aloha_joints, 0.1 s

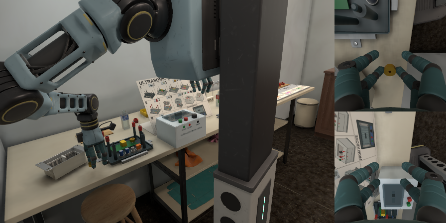R joints 59 103 -83 138 77 -70 -131, 285 -361 201, 0 0 -100, -98 20 0, 40, tips 18 -28 131, 19 29 131, -19 28 131, -19 -28 131. L joints 36 57 -74 112 52 -72 44, 359 228 53, 1 0 -100, -98 21 -1, 40, tips 18 28 131, 19 -28 131, -19 -19 134, -19 18 133. Torso joints 825. Base. Camera -298 525 453, 65 -69 -32, -74 -67 -7
[0.631, 1.003, -1.290, 1.948, 0.905, -1.262, 0.769, 0.36, 0.018, 0.028, 0.131, 0.019, -0.028, 0.131, -0.019, -0.019, 0.134, -0.019, 0.018, 0.133, 1.033, 1.803, -1.448, 2.405, 1.342, -1.214, -2.288, 0.36, 0.018, -0.028, 0.131, 0.019, 0.029, 0.131, -0.019, 0.028, 0.131, -0.019, -0.028, 0.131, 0.825, 0.000, 0.000, 0.000]

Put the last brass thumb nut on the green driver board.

[0.707, 1.079, -1.239, 2.097, 1.004, -1.378, 0.795, 0.36, 0.018, 0.028, 0.131, 0.019, -0.028, 0.131, -0.019, -0.014, 0.132, -0.019, 0.013, 0.132, 1.033, 1.803, -1.448, 2.405, 1.343, -1.215, -2.289, 0.36, 0.018, -0.028, 0.131, 0.019, 0.028, 0.131, -0.019, 0.028, 0.132, -0.019, -0.028, 0.131, 0.824, 0.000, 0.000, 0.000]
